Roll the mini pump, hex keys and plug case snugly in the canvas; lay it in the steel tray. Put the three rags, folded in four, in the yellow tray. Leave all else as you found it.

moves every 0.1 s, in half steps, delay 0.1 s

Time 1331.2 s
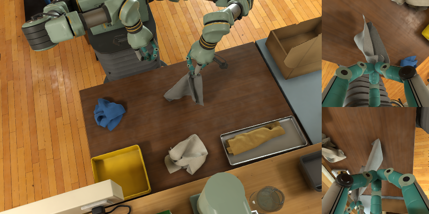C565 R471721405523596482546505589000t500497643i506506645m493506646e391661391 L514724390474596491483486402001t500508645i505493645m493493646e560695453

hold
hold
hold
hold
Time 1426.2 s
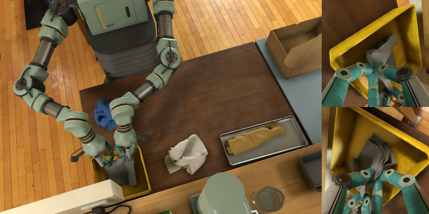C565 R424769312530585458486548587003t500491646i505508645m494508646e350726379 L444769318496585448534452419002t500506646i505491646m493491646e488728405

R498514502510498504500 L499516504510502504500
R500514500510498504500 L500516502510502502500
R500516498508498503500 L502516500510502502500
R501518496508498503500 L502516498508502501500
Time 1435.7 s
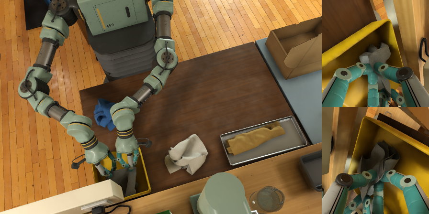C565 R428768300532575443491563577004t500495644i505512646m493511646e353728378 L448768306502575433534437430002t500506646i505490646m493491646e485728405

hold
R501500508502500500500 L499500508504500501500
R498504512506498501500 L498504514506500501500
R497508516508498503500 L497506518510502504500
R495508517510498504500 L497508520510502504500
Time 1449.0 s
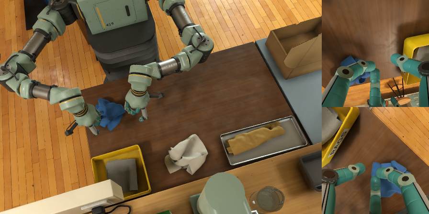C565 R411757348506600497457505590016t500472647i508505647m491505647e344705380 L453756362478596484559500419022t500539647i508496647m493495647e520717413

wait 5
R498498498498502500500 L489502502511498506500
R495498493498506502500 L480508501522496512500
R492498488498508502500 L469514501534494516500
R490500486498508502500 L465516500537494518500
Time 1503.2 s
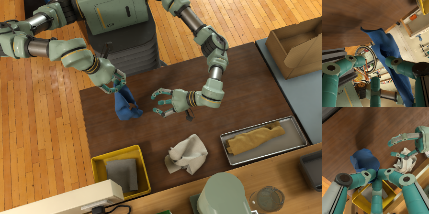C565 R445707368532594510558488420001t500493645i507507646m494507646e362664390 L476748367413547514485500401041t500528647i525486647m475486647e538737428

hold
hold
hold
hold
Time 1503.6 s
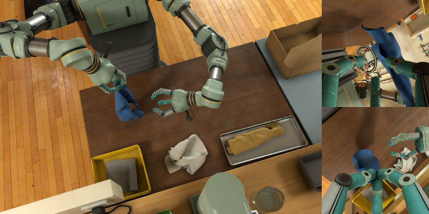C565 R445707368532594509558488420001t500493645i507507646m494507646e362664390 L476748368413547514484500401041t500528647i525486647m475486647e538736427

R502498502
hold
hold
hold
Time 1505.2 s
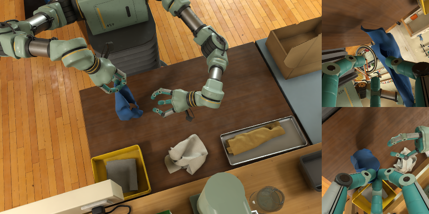C565 R445707368532594509558488420001t500493645i507507646m494507646e362664390 L476748368413547514484500401041t500528647i525486647m475486647e538736427

hold
hold
hold
hold
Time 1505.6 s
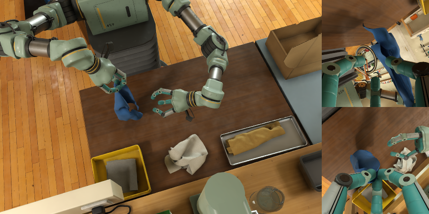C565 R445707368532594509558488420001t500493645i507507646m494507646e362664390 L476748368413547514484500401041t500528647i525486647m475486647e538736427

hold
hold
hold
hold
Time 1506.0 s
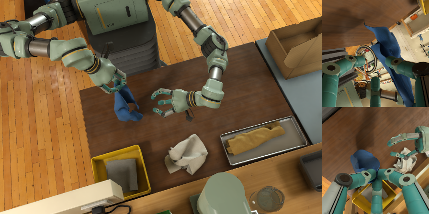C565 R445707368532594509558488420001t500493645i507507646m494507646e362664390 L476748368413547514484500401041t500528647i525486647m475486647e538736427

hold
hold
hold
hold
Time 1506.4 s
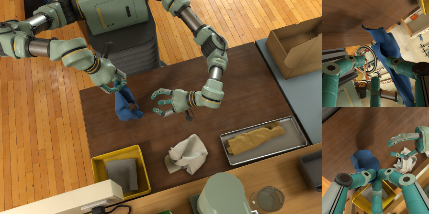C565 R445707368532594509558488420001t500493645i507507646m494507646e362664390 L476748368413547514484500401041t500528647i525486647m475486647e538736427

hold
hold
hold
L491500505
L483504505
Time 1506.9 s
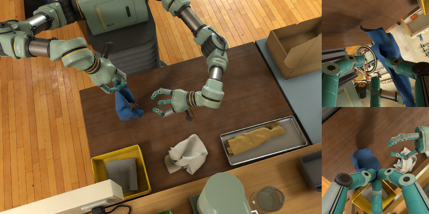C565 R445707368532594509558488420001t500493645i507507646m494507646e362664390 L476748368413547514484500401041t500528647i525486647m475486647e538736427

L475506504
L473506504
L471506503
L471506505
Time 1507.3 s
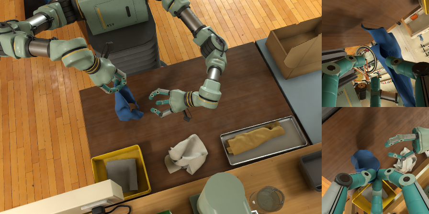C565 R445707368532594509558488420001t500493645i507507646m494507646e362664390 L473749368413547514484500401041t500528647i525486647m475486647e537738427

L471508505
L471508505
L471508503
L471508503
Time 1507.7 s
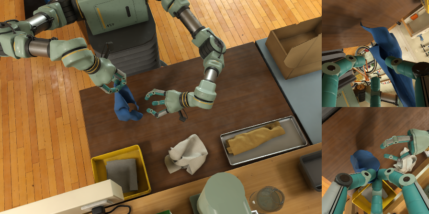C565 R445707368532594509558488420001t500493645i507507646m494507646e362664390 L469750368413547514484500401041t500528647i525486647m475486647e535740427

L471506503
L473508504
L473508506
L473508506
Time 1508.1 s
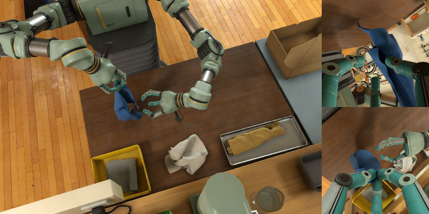C565 R445707368532594509558488420001t500493645i507507646m494507646e362664390 L465752368413547514484500401041t500528647i525486647m475486647e534742426

L479504505
hold
hold
L498498502
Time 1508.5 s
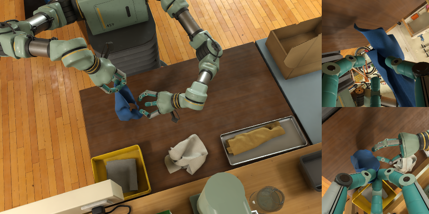C565 R445707368532594509558488420001t500493645i507507646m494507646e362664390 L461753369413547514484500401041t500528647i525486647m475486647e532743426

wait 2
L495498507
L488498512
L483500517
L483500519
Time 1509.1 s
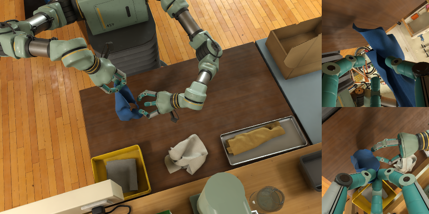C565 R445707368532594509558488420001t500493645i507507646m494507646e362664390 L461753369413547514484500401041t500528647i525486647m475486647e532744426

L480500521e503506505
L481500519
L483500519
L485498518
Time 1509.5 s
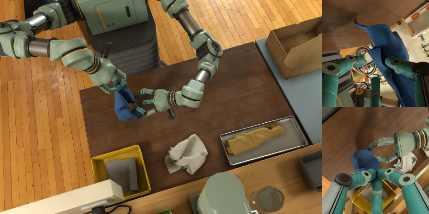C565 R445708368532594509558488420001t500493645i507507646m494507646e362664390 L458754372413547514484500401041t500528647i525486647m475486647e533745427

L485498518
L485496518
L485496518
L487498516
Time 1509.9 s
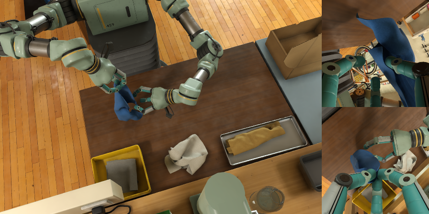C565 R445707368532594509558488420001t500493645i507507646m494507646e362664390 L455754374413547514484500401041t500528647i525486647m475486647e534746428

L490498512
L494498509
hold
hold
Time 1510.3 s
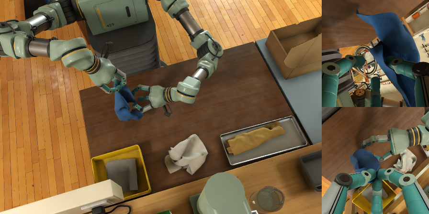C565 R445707368532594509558488420001t500493645i507507646m494507646e362664390 L454754376413547514484500401041t500528647i525486647m475486647e534747429

hold
hold
hold
hold
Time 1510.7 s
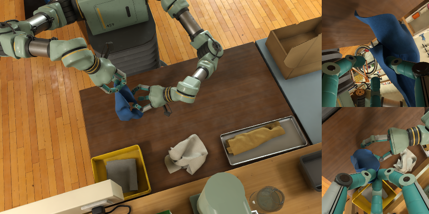C565 R445707368532594509558488420001t500493645i507507646m494507646e362664390 L454754376413547514484500401041t500528647i525486647m475486647e534747429

hold
L497498504t500495500i495503500m505503500
L495498507
L490498509t500495500i495503500m505503500
L490498509t500495500i495503500m505503500
L493496505t500495500i495503500m505503500
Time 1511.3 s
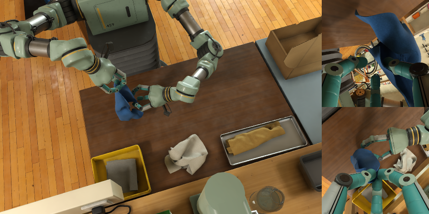C565 R445707368532594509558488420001t500493645i507507646m494507646e362664390 L453754377413547514484500401031t500523647i520488647m480488647e534747429

L496496501t500495500i495503500m505503500
L496496497t500495500i495503500m505503500
Lt500495500i495503500m505503500
L499498496t500495500i495503500m505503500
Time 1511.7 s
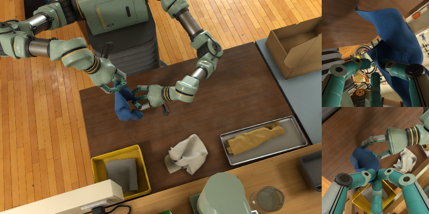C565 R445707368532594509558488420001t500493645i507507646m494507646e362664390 L452754377413547514484500401018t500517647i515491647m485492647e534747429

L499498496t500495500i495503500m506503500
L499498496t500495500i494503499m506503499
L499498496t500495500i494503499m506503499
L499498496t500495500i495503500m505503500
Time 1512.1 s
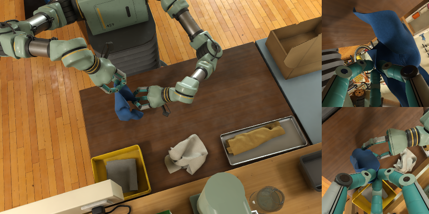C565 R445707368532594509558488420001t500493645i507507646m494507646e362664390 L452754376413547514484500401005t500511647i509495647m491495647e533747428

L499498496t500494500i495503500m505503500
L499496496t500493499i494504499m506504499
L499496496t500496498i495503498m504503498
L499496496t500486493i484510490m516510490
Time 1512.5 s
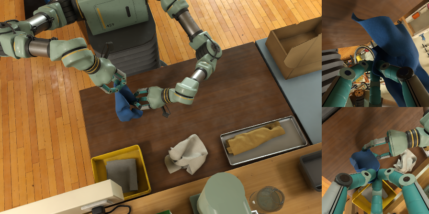C565 R445707368532594509558488420001t500493645i507507646m494507646e362664390 L452754375413547514484500401002t500509649i508495649m493496649e532747427

L498498498t500478486i474516480m526515480
L498498498t500472482i468520472m532519473
L498498500
Li468519473
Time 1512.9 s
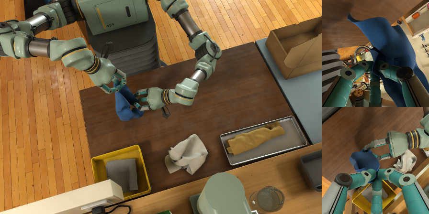C565 R445707368532594509558488420001t500493645i507507646m494507646e362664390 L452754374413547514484500401000t500509648i507495649m494496648e532747427

hold
hold
hold
hold
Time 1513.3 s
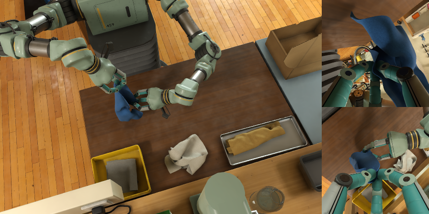C565 R445707368532594509558488420001t500493645i507507646m494507646e362664390 L452754374413547514484500401000t500509648i506495649m494496648e532747427

hold
hold
hold
hold
